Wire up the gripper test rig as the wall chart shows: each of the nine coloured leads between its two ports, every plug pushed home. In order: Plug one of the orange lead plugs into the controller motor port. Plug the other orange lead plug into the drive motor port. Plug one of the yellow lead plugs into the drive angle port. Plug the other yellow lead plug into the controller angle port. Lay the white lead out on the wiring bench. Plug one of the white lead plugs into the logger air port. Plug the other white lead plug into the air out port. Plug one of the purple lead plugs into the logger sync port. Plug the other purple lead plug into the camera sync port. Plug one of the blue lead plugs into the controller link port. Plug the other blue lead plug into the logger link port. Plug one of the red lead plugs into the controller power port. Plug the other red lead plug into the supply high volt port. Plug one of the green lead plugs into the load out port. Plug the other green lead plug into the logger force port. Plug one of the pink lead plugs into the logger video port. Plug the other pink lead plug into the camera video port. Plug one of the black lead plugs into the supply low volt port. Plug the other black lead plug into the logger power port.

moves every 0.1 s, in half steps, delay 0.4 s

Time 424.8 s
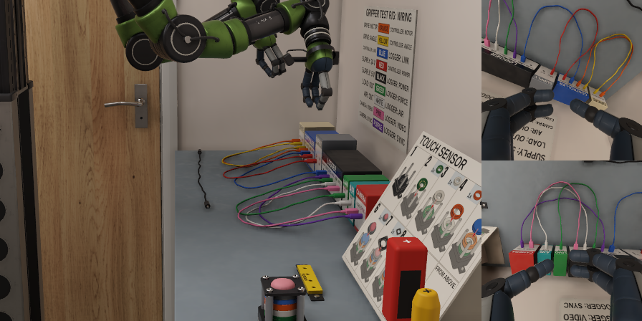C514 R544569656500600500476500597021t500481630i512518631m488518631e465527631 L523561750530595504459509591021t500520629i512481630m488482631e435542718

B499518500
hold
hold
hold
hold
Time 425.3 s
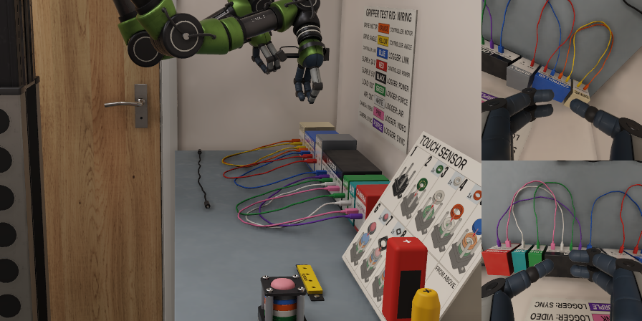C514 R542569678500600500476500597021t500481630i512518631m488518631e462527654 L521562772530595504459510591021t500520629i512481630m488482631e433542741

hold
hold
hold
hold
hold
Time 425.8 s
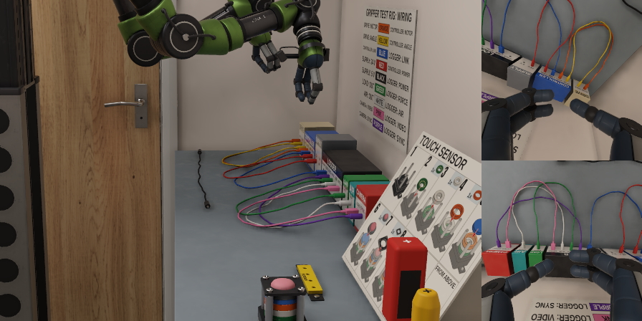C514 R542569677500600500476500597021t500481630i512518631m488518631e462527655 L521561771530595504459509591021t500520629i512481630m488482631e432542743

hold
R494502495503504494500 L488506503498494500500
R486506497507508489500 L476520516496486498500
R472514495514516479500 L452542535492472495500
R459522492521524472500 L430562553490460495500
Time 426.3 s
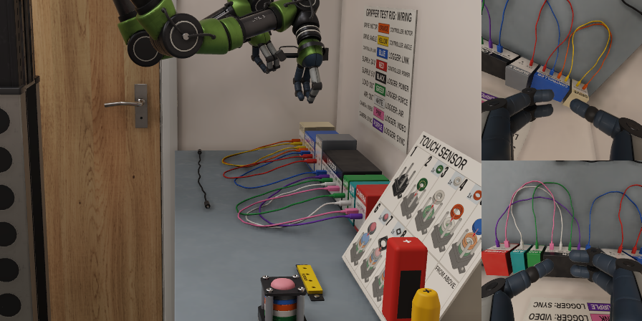C514 R542568678500600500476500597021t500481630i512518631m488518631e462527656 L520561772531595504459509591021t500520629i512481630m488482631e432542743

R443534488526536466500 L408582569487446493500
R429544483530546465500 L396594576485438492500
R417554481533556469500 L387602581484432494500
R412560479535562475500 L385606585486430499500
R408564478536564482500 L385608585486430503500
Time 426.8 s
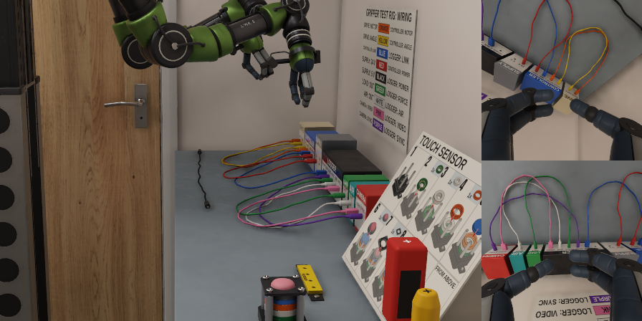C514 R537572677514599509488493599021t500481630i512518631m488518631e452535651 L512570779532595505442515580021t500520629i512481630m488482631e424544744

R408566478537566488500 L386608587487428507500
R406566480537564494500 L387606585487428509500
R406566480536564502500 L389604583487428511500
R406566480533564507500 L395596578489434513500
R408566480529564513500 L408584569490440515500
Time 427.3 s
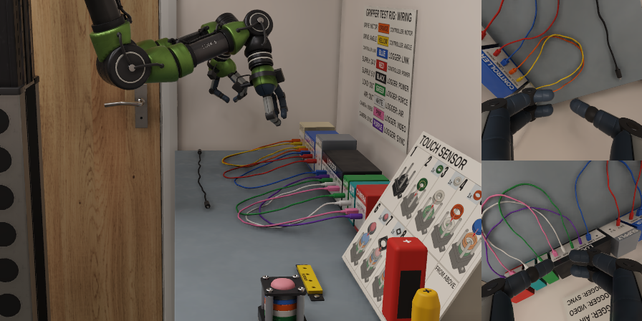C514 R522582674536591519521472594021t500481630i512518631m488518631e434544642 L492589795531595509415523548021t500520629i512481630m488482631e413546745

R408566480526564519500 L430564553493454513500
R408564480524562523500 L450544535493468511500
R408564480521564526500 L472524519495482506500
R410564481519562528500
R415560483515560530500
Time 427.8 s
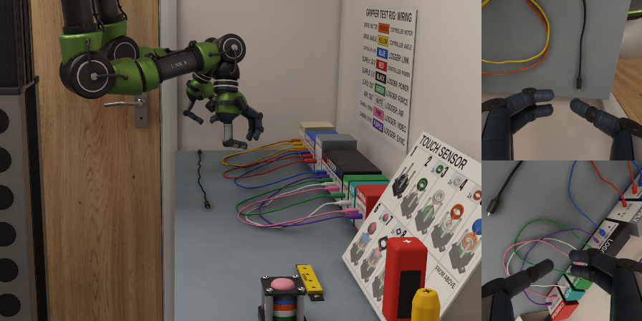C514 R503597671543587521562454564021t500481630i512518631m488518631e413548630 L470610812517598512401517500021t500520629i512481630m488482631e412546750

R423554484511554531500
R439542488507542527500
R457530492504530521500
R474516495501518512500
hold
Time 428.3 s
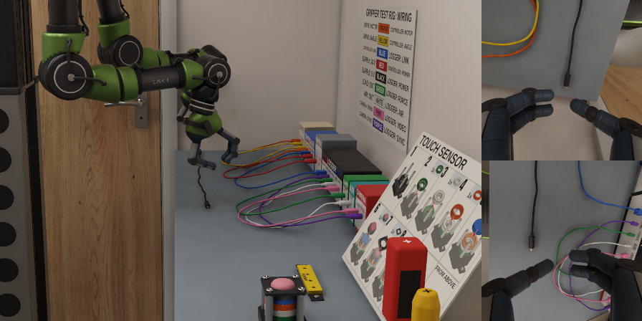C514 R485609668535592516589462526021t500481630i512518631m488518631e404548626 L467613814513598512401514491021t500520629i512481630m488482631e413546752

hold
hold
R498500498
hold
hold
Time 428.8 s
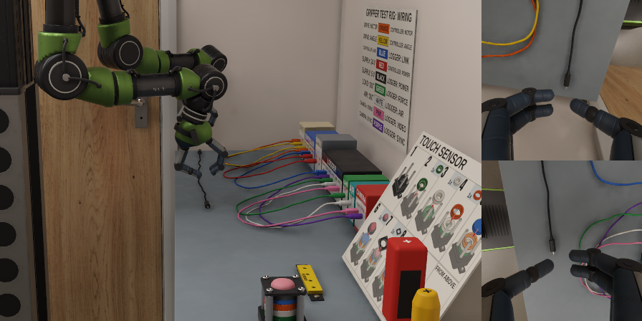C514 R480613667528595512595471513021t500481630i512518631m488518631e403547625 L467613814513598512401514492021t500520629i512481630m488482631e413546752

hold
hold
R500500500
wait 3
R500516502499500506500t500496500i500504500m500504500 L498516498497500506500t500503500i500497500m500496500
R499536506497500512500 L498538496491502511500
R503566510492500523500m500503500 L501566494486504519500t500503500i500497500
R503584514487502531500 L503586492482506520500
R505582513484502535500 L501584492484504518500
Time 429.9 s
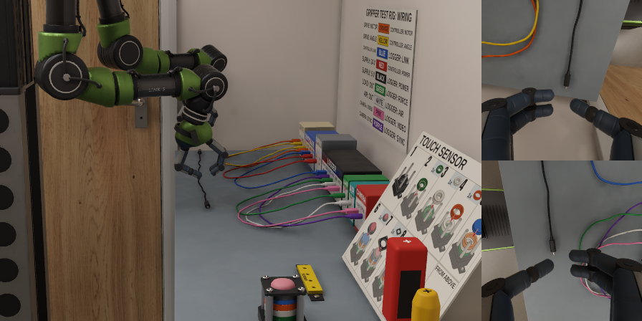C514 R480614667528595512595471513021t500481630i512518631m488519631e403547626 L467613814513598512401514492021t500520629i512481630m488482631e413546752

R501568508485500533500 L499570494489502513500
R500546504487500527500 L496546496
R496528500492500519500 L496528498
hold
L496504498
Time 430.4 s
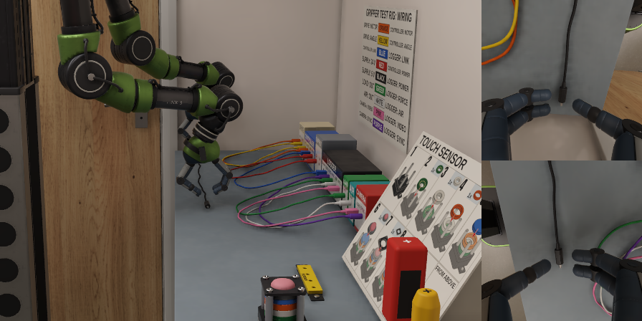C514 R480629669509600504599491514028t500477630i512522631m488522631e418547633 L467629813501600501400501493028t500523630i512478630m488478631e423542760

R498502498
hold
hold
hold
hold
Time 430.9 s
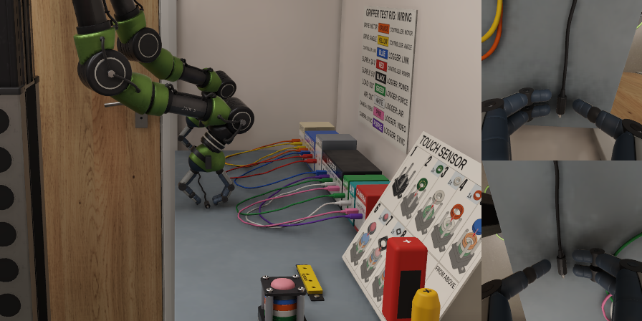C514 R480632669500600501599500514028t500477630i512522631m488522631e424546636 L466633813500600500400500493028t500523630i512478630m488478631e425541762

hold
R498514498t500506500i500495500m500495500 L498512498t500495500i500505500m500505500
R498526498 L500524498500498500500
R498526498i500495500m500495500 L500524498t500495500i500505500m500505500
Rt500505500i500495500m500495500 Lt500496500i500505500m500505500
Ri500495500m500495500 Lt500497501i500505500m500505500
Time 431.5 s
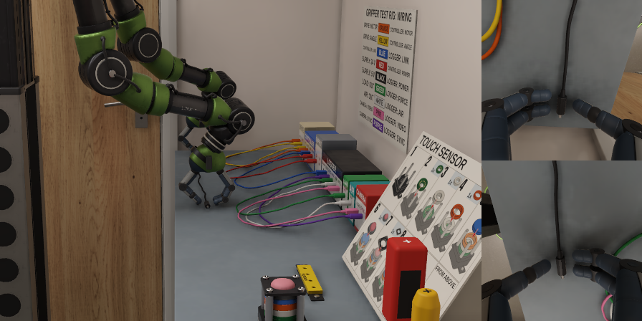C514 R480633669500600501599500514028t500477630i512522631m488522631e424546636 L467633813500600500400500493028t500523630i512478630m488478631e425541762

Ri500495500m500495500 Lt500497501m500505500
Rt500502502i500495500m500496500 Lt500497502i500504501m500504501
Rt500497503i500496501m500501501 Li500504501m500504501
Rt500498502i500501501m500501501 Lt500503502i500501501m500499501
Rt500503499i500497499m500497499 Lt500498499i500502499m500503499
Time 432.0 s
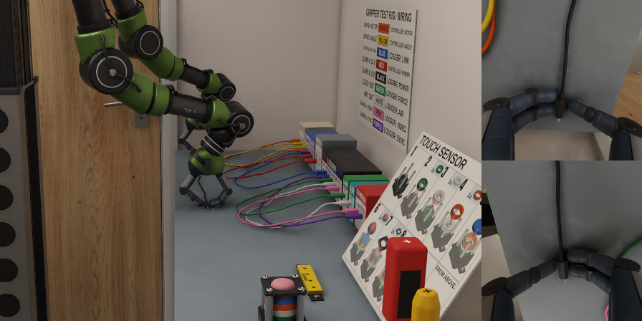C514 R480635669500600501599500514012t500486627i512515630m488515630e426546637 L466634813499600501400499492014t500516628i512485630m488485630e427540764

Rt500508496i500494497m500493497 Lt500492495i500506496m500507496
Rt500512493i500491495m500490495 L498512496t500488493i500509495m500510495
Lm500509496
Rt500510495
Rt500509496i500493497m500492497 Lt500491495i500507497m500508497
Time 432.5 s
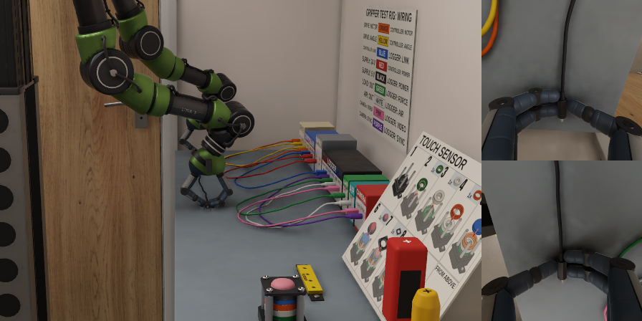C514 R480635669500600501599500514009t500486627i512511630m488513629e426546636 L467635813500600501400500492009t500514627i512489630m488488630e427540764

R496506498t500503499i500498499m500497499 L496504496t500496499i500502499m500503499
R496504498t500496503i500505502m500503502 L496502496t500503503i500495502m500496502
R496502500t500492504i500508502m500507502 L496500496t500507504i500492503m500492503
R496500500t500491505i500508503m500507503 Lt500508504i500492502m500492502
Rt500491505i500508503m500507503 Lt500508504i500492502m500492502
Rt500492504m500505502 L496502498t500508504i500494502m500494502
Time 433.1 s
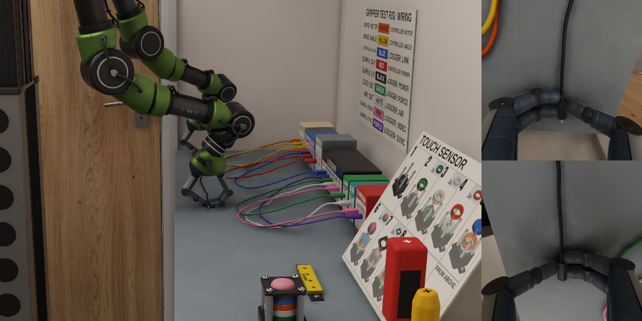C514 R480635669501600501599499514006t500488625i512511628m488512628e426546636 L467635813500600501400500492006t500513626i512489628m488489628e427540764

Rt500492504i500504501m500504502 Li500495502
Lt500507503m500497501
Rt500493504 Lt500506504i500498501
Lt500505503i500498501
Rt500498502i500499500m500499500 Lt500499500i500502499m500502499
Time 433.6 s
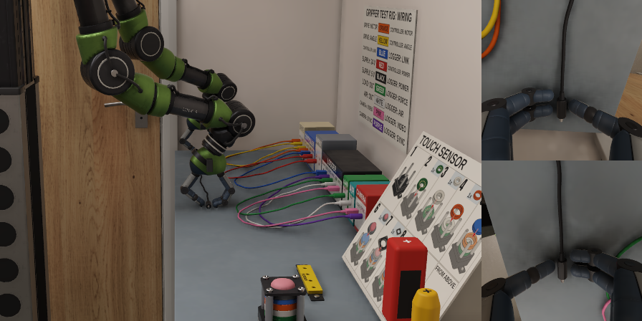C514 R480634669500600501599500514020t500482628i512520631m488519631e426546636 L467634813499600500400499492020t500518628i512481630m488481631e427540763

Rt500502499i500496498m500497498 Lt500495498i500505498m500505498
R494506497 L496504498
R496502498500500496500t500499500i500499499m500499499 L498500498t500499500i500501500m500502500
R498496498503502494500t500496502i500502501m500503501 L500494498500498498500t500505502i500497501m500497501
R500490496503504492500t500494502i500504501m500504501 L500488498500494498500t500508502i500495501m500495501
R500488496503508494500t500494502 L500486498500490500500t500508502
